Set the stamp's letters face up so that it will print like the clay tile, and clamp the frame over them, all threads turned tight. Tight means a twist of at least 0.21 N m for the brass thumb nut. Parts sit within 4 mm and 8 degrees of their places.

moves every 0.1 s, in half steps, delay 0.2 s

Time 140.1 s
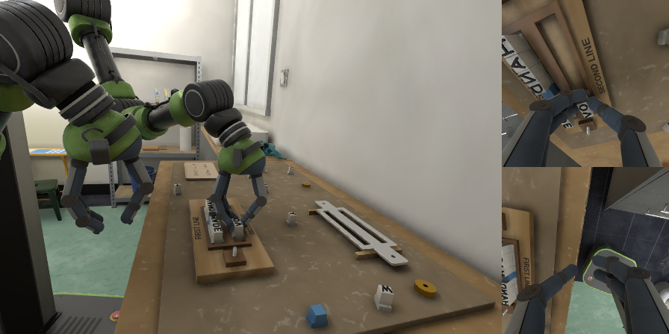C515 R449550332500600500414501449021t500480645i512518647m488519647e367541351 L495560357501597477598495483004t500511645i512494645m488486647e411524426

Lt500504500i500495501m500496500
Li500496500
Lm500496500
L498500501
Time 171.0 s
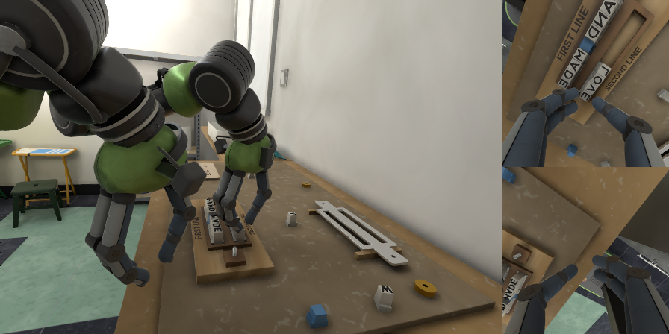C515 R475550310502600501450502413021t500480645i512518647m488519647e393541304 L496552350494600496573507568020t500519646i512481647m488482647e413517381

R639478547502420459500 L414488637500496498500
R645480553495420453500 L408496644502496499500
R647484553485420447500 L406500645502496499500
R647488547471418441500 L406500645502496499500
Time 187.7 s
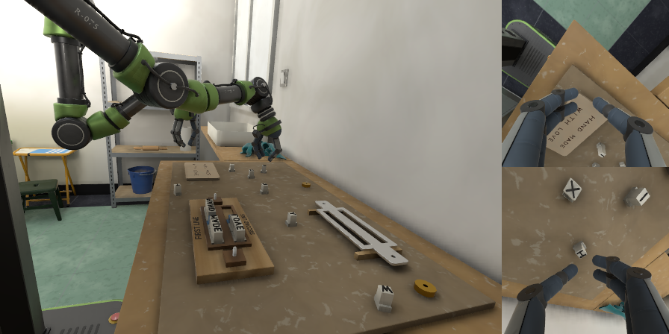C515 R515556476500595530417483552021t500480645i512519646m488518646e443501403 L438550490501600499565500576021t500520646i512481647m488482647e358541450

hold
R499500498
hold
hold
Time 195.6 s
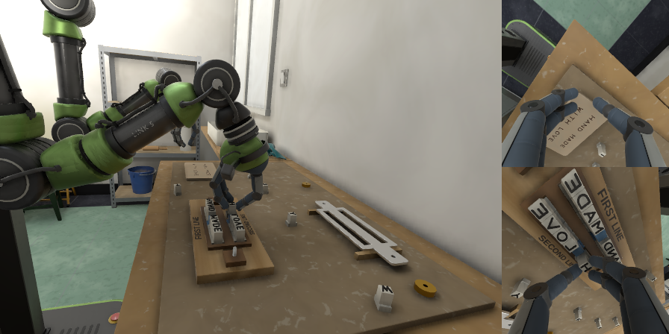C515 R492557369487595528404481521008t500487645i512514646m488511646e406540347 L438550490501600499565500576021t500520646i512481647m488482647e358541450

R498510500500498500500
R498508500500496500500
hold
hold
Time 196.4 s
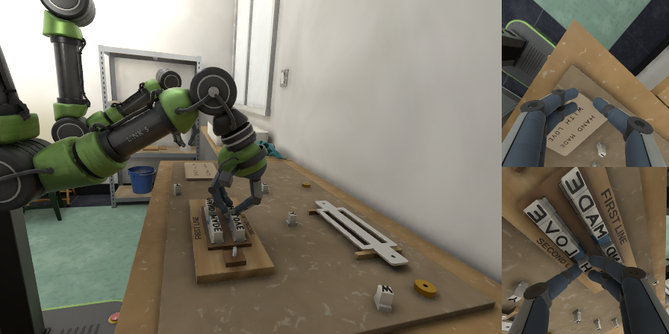C515 R492559369487595529404481519007t500487645i512514646m488510646e405540347 L438550490501600499565500576021t500520646i512481647m488482647e359541450

Rt500498500i500501500m500502500
Rt500497500i500502500m500504501
Rt500496500i500503500m500505501
hold
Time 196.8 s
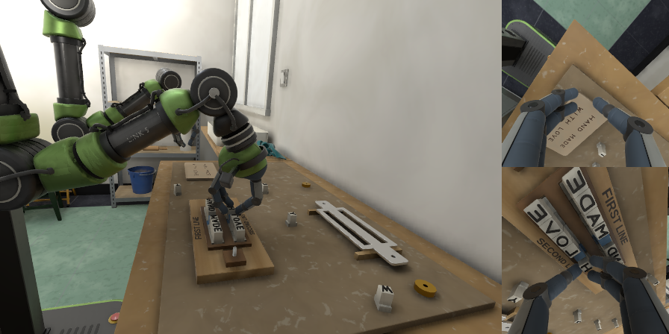C515 R492560369487595529404481519010t500486645i512515646m488511645e405540347 L438550490501600499565500576021t500520646i512481647m488482647e358541450

Rt500497500m500503500
Rm500502500
Rm500502501
Rm500502501
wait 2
R498482500m500501500
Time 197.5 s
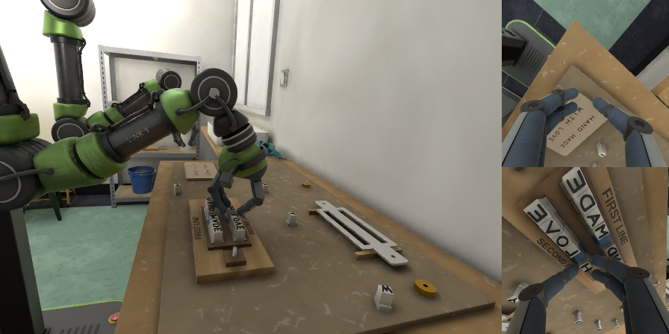C515 R492560369487595529404481519018t500482645i512517646m488516647e405540347 L438550490501600499565500576021t500520646i512481647m488482647e358541450

R496466501500504500500t500498500i500501500m500502500
R490454506498522500500
R482456514496546499500t500499500
R469468525494578499500
R463482534494604499500
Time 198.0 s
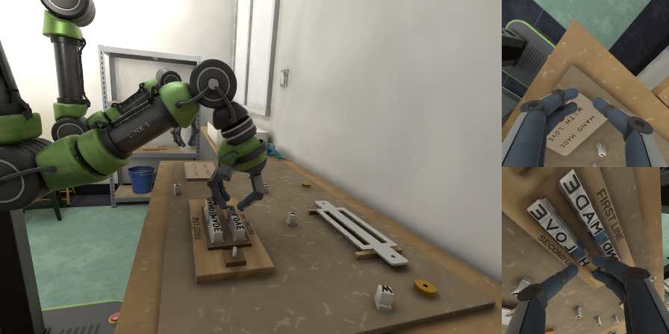C515 R491555369489595529405481526020t500480645i512518647m488518647e406540348 L438550490501600499565500576021t500520646i512481647m488482647e358541450

R475486543496620491500
R499482551501624480500
R540470564511616464500
R576458577521604450500
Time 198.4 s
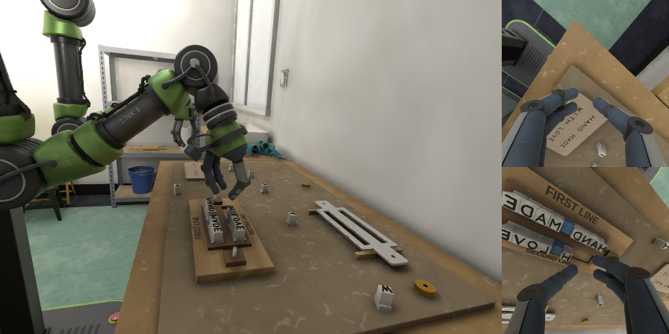C515 R487551375508596527434485574021t500480645i512518647m488518647e402540349 L438550490501600499565500576021t500520646i512481647m488482647e358541450

R597452588537594443500
R599452597555588446500
R586458602577584457500
R569468604592580471500
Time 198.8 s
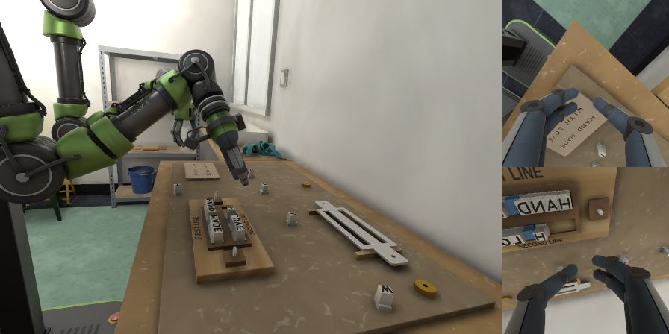C515 R500545388548584523484483597021t500480645i512518647m488518647e408539355 L438550490501600499565500576021t500520646i512481647m488482647e359541450

R543478601604576489500
R522488594608574504500
R497498586608572521500
R481504578606572537500
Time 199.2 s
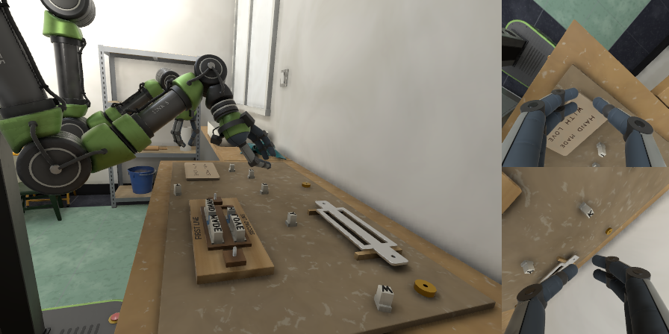C515 R512539406573561532519437575021t500480645i512518647m488518647e413537360 L438550490501600499565500576021t500520646i512481647m488482647e358541450

R460510570600572552500
R445516563593572565500
R427520554582572576500
R411520544571570588500
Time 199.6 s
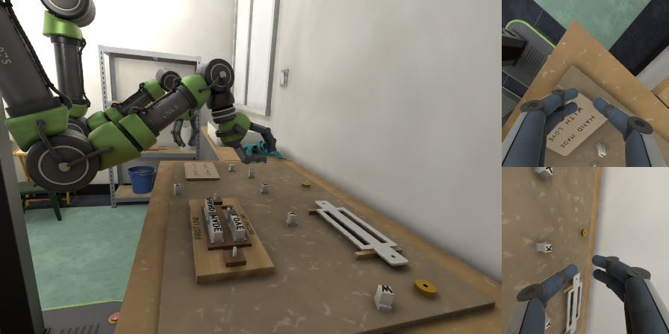C515 R509540419576556534555418514021t500480645i512518647m488518647e414537361 L438550490501600499565500576021t500520646i512481647m488482647e358541450

R394518529559570595500
R382518512546572602500
R371518488530576602500
R365518464514578598500
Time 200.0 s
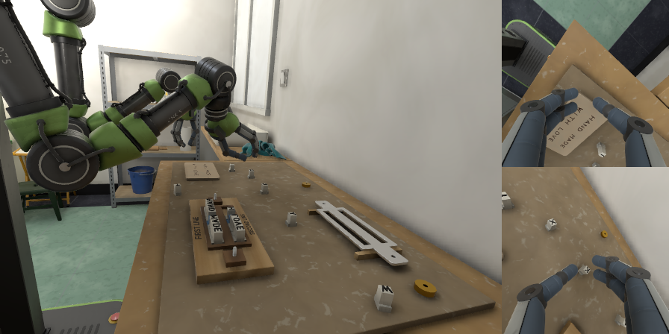C515 R494544426557576531580457458021t500480645i512518647m488518647e414537360 L438550490501600499565500576021t500520646i512481647m488482647e358541450

R362518441497580584500
R364520425482580572500
R370524418469582556500
R381526423464580545500
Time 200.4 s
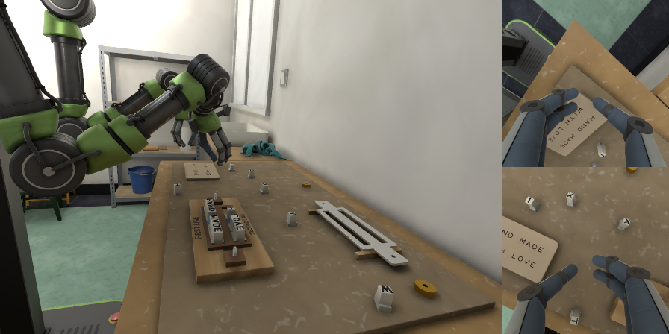C515 R471548420522596519563501422021t500480645i512518647m488518647e406539355 L438550490501600499565500576021t500520646i512481647m488482647e358541450

R409522450472576528500
R441518481486568513500
R469520499495548503500
R487524503500526500500
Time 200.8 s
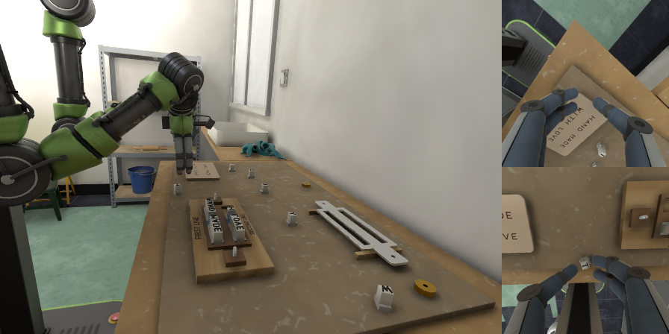C515 R453552408502600496523496403021t500480645i512518647m488518647e396541348 L438550490501600499565500576021t500520646i512481647m488482647e359541450

R496524501
R500520500
R499514498
R498508500500500500500
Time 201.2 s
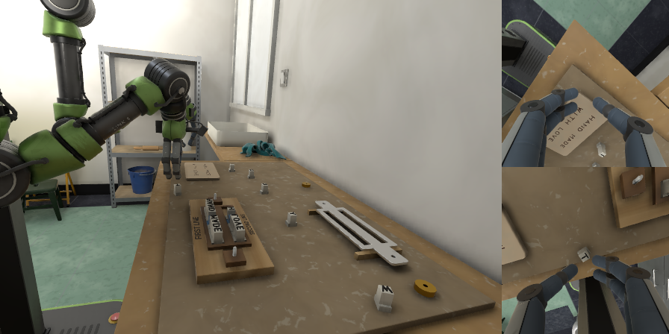C515 R451556409501600495507495400021t500480645i512518647m488518647e393541346 L438550490501600499565500576021t500520646i512481647m488482647e359541450

hold
hold
hold
R500508498500498500500
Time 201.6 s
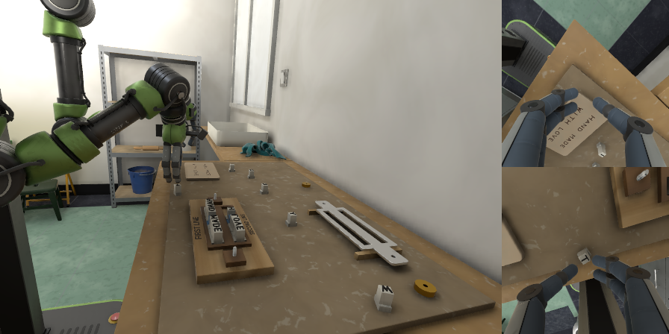C515 R450558409501600495507495400021t500480645i512518647m488518647e392541345 L438550490501600499565500576021t500520646i512481647m488482647e359541450

R499516498
R499526498500498500500
R498528500
R498526500
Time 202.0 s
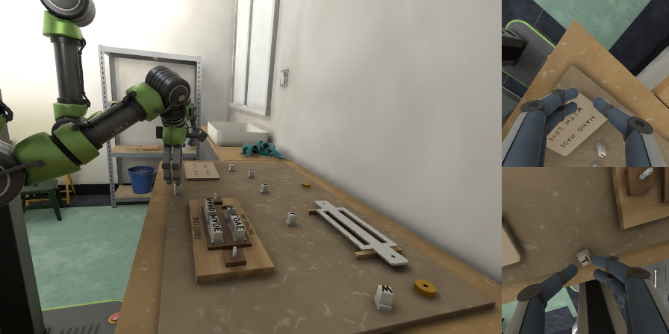C515 R451560409500600495508495400021t500480645i512518647m488518647e391541345 L438550490501600499565500576021t500520646i512481647m488482647e359541450

R498520500
hold
hold
hold
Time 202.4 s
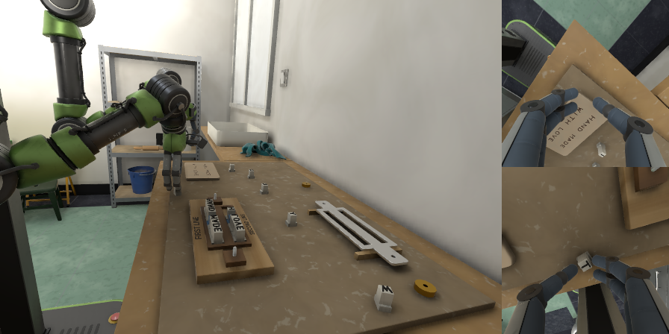C515 R451564409500600495508495400021t500480645i512518647m488518647e390541344 L438550490501600499565500576021t500520646i512481647m488482647e359541450

Rt500504500i500496500m500496500
Ri500495500m500495500
Rt500504500i500495500m500495500
Rt500504500i500495500m500495500
Rt500501500i500499500m500499500
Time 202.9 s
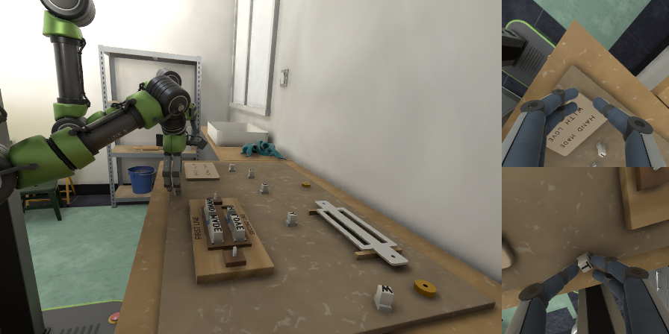C515 R451564409501600495508495400014t500484645i512515647m488515647e390541344 L438550490501600499565500576021t500520646i512481647m488482647e359541450

Rt500503499i500497499m500498499
Rm500498499
Rt500504499i500496499m500497499
hold
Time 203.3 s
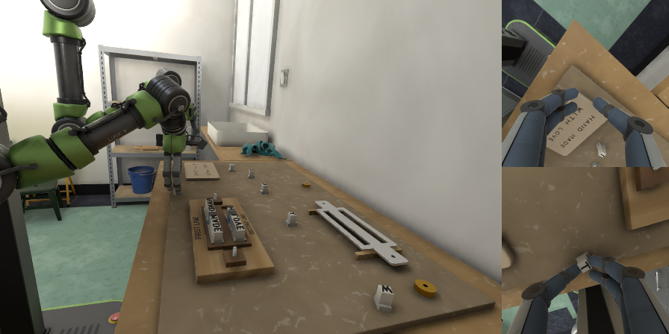C515 R451564409501600495508495400010t500485645i512513647m488512646e390541344 L438550490501600499565500576021t500520646i512481647m488482647e359541450

hold
Rt500503499i500495498
Rm500499500
hold
R499490498500498500500
